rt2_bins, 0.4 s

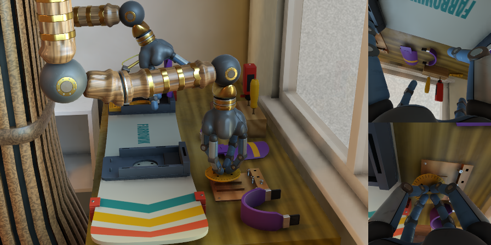R 476 -130 71, 1 0 -100, 79 -61 1, 13, tips 0 -17 178, 16 -1 177, -1 16 177, -18 0 178. L 364 219 189, 47 -3 -88, -77 48 -43, 122, tips 0 73 179, 145 0 157, 0 -69 179, -146 0 157. Base. Camera 264 -1424 743, 7 92 -38, 100 -8 -1

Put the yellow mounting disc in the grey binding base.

0 107 135 169 128 129 125 255 128 128 128 128 128 128 128 128 128 128 128 128 128 128 128 128 128 128 136 128 118 128 128 128 128 128 137 128 128 128 128 128 128 128
